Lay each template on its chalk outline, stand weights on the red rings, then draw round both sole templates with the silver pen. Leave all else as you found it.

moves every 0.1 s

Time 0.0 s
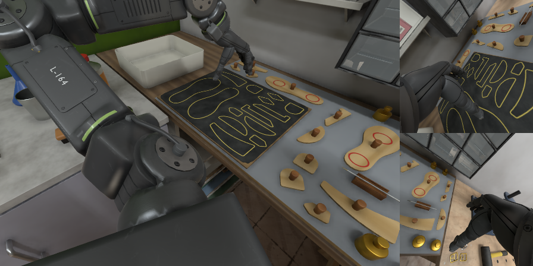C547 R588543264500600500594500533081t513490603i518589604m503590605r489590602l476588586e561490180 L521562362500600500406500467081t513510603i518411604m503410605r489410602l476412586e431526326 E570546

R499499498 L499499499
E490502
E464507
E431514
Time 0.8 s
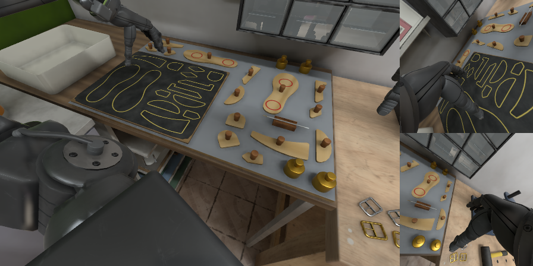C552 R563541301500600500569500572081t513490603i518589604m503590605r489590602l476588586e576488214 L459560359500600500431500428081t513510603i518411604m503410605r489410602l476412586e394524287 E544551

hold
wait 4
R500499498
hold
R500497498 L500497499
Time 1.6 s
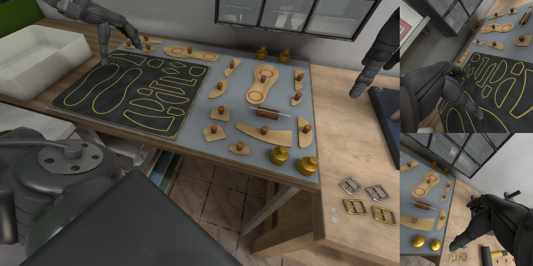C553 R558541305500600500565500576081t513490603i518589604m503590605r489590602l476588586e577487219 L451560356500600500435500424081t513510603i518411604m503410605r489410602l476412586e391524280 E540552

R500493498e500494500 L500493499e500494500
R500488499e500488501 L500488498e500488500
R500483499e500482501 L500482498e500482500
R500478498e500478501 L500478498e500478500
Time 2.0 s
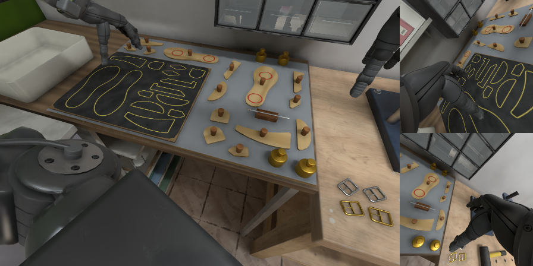C553 R558540306500600500565500576081t513490603i518589604m503590605r489590602l476588586e577487219 L451560356500600500435500424081t513510603i518411604m503410605r489410602l476412586e391524280 E540552

R500474498e499475500 L500473499e500475501
R500469498e499473500 L500469499e500473501
R500468498e499473500 L500467498e500473501
R500468498e500473500 L500468498e500473501
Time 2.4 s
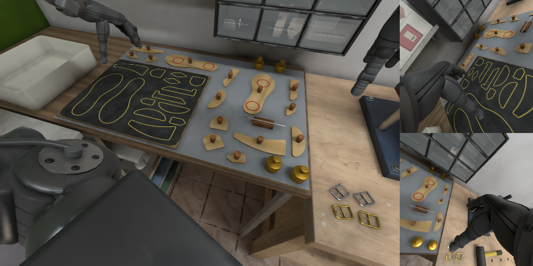C553 R558539305500600500565500576081t513490603i518589604m503590605r489590602l476588586e577487219 L451558356500600500435500424081t513510603i518411604m503410605r489410602l476412586e391524280 E540552

R500471499e500473500 L500471498e500473500
R501472499e500473501 L500472499e500473500
R501473499e499473501 L500473499e500473500
R500472498e500473500 L501472499e500474501
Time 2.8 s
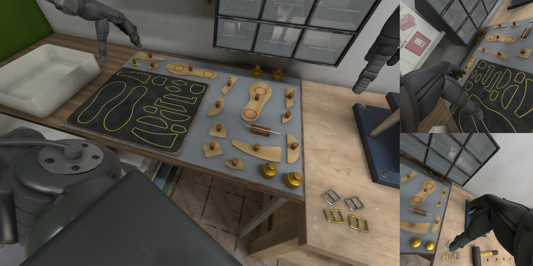C553 R558539306500600500565500576081t513490603i518589604m503590605r489590602l476588586e577487219 L451558356500600500435500424081t513510603i518411604m503410605r489410602l476412586e391524280 E540552

R500473498e500473500 L501473498e500474500
R500472498e500473500 L500472498e500474500
R500474498e500473501 L500473498e500473500
R500472498e500473501 L500471498e500473500
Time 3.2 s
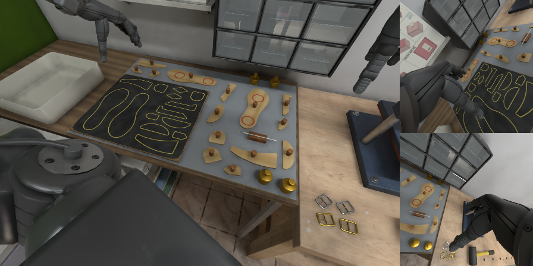C553 R558539305500600500565500576081t513490603i518589604m503590605r489590602l476588586e577487219 L451558356500600500435500424081t513510603i518411604m503410605r489410602l476412586e391524280 E540552

R500473498e500473501 L500472498e500473500
R500473498e499473501 L500473498e500473500
R500473498e499473500 L500473498e500473500
R500473498e499473501 L500473498e500474500
